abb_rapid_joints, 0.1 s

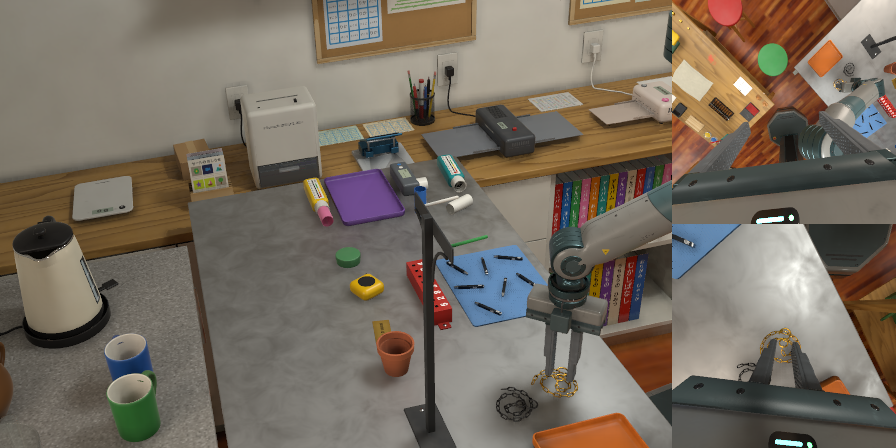R joints 90 -20 123 96 95 56 109, 579 -382 930, 0 0 -100, 11 99 0, 28. L joints 131 6 -106 71 -48 94 -119, 591 -29 1458, 0 0 -100, 0 -100 0, 128. Torso joints 884. Camera 1786 -252 1996, -77 -36 -53, -38 92 -7
T_ROB_R: MoveAbsJ [89.6,-20.5,123.5,96.2,94.7,56.5,109.1], vmax, fine, tool0;
T_ROB_R: g_MoveTo 27.9;
T_ROB_L: MoveAbsJ [131.0,5.9,-106.3,71.4,-48.3,93.8,-119.1], vmax, fine, tool0;
T_ROB_L: g_MoveTo 128.0;
Set_torso [884.1];

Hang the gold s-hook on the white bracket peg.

T_ROB_R: MoveAbsJ [88.6,-20.1,123.7,95.4,95.4,55.9,109.1], vmax, fine, tool0;
